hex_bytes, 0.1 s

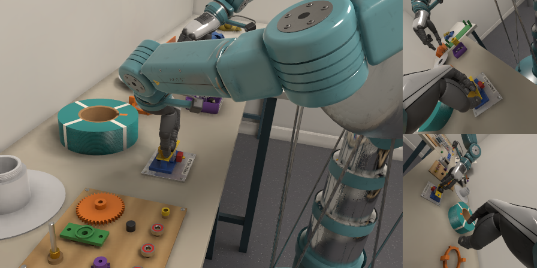R -18 288 925, -32 95 -2, -61 -23 -76, 23, tips 15 20 125, 16 73 126, 6 44 74. L -38 385 665, 0 100 -2, -15 -2 -99, 18, tips 21 -31 124, 22 -61 124, 4 -66 125. Base. Camera 450, 4 46 88, 100 -9 0

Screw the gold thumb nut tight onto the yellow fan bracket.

800800800800800800C288008008008008008008008008008057FC803801801603CE3800800800800800800800800800800800800
